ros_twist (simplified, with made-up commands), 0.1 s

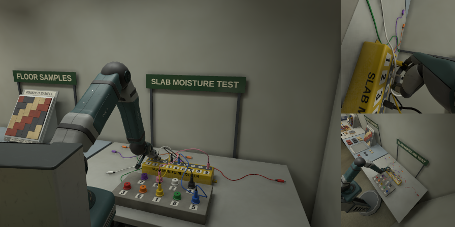R 656 -155 74, 44 -64 -63, 84 54 5, 2, tips 17 35 107, 18 58 110, 6 46 62. Base. Camera -420 -315 597, 96 9 -25, 9 -100 0

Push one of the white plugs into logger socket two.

twist: {linear: {x: 0.000, y: -0.005, z: -0.014}, angular: {x: 0.03, y: -0.01, z: -0.02}}
gripper: {position: 0.000}
thumb: {thumb_x: 0.000, thumb_y: 0.000, thumb_z: 0.000}
index: {index_x: 0.000, index_y: 0.000, index_z: 0.000}
middle: {middle_x: 0.000, middle_y: 0.000, middle_z: 0.000}
cmd_vel: {linear: {x: 0.000, y: 0.000}, angular: {z: 0.00}}
